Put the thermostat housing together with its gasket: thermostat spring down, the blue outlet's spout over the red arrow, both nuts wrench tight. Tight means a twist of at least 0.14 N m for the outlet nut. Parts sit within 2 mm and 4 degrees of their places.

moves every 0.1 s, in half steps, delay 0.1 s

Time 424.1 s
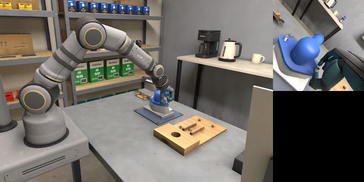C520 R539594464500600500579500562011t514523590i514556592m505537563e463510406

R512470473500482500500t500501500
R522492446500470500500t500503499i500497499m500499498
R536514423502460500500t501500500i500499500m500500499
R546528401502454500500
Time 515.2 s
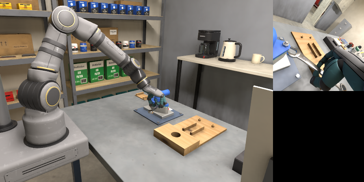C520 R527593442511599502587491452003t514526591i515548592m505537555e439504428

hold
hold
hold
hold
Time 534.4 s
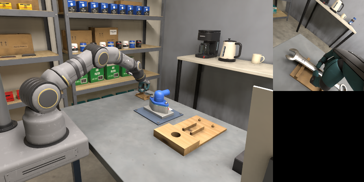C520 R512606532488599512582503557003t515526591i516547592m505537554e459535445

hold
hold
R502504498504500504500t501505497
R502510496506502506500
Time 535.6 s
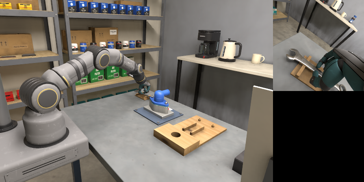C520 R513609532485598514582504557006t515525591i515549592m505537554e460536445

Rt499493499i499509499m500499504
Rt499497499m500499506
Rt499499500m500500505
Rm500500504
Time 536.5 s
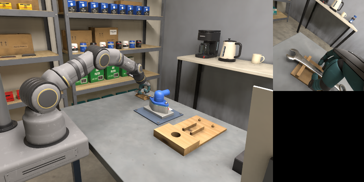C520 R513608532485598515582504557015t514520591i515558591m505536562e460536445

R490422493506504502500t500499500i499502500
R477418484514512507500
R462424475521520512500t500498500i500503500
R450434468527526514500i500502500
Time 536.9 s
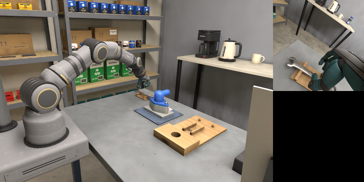C520 R510596530484596522585502553017t514519591i514560591m505536562e457526441

R445442464531530516500t500497500i500502500
R445444462533530515500
R445446464533530515500t499497500i499502500
R443446464533530513500
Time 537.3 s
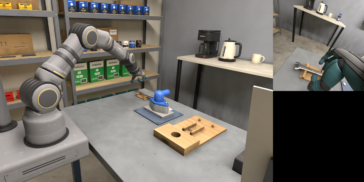C520 R501586525482589541592501538021t514516591i514563591m505536562e448512433

R442448466533528511500t500498500i500502500
R444450466531528508500t500498500i500502500
R448454468530526506500i500502500
R460462475524520506500
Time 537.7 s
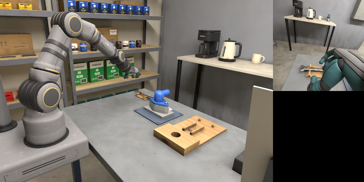C520 R491578521486579559597500524024t513514591i513565591m505536562e434504429

R471472482518516503500
R485482489
hold
hold
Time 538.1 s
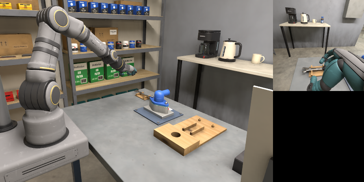C520 R488574519489574566599500517025t513513591i513566591m505536562e427502427

hold
hold
hold
hold
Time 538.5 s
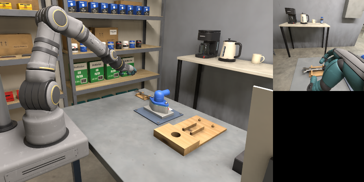C520 R488574519489574566599500517025t513513591i513566591m505536562e426502427

hold
hold
hold
hold
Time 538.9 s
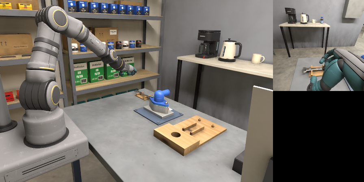C520 R488574519489574566599500517025t513513591i513566591m505536562e426502428

done
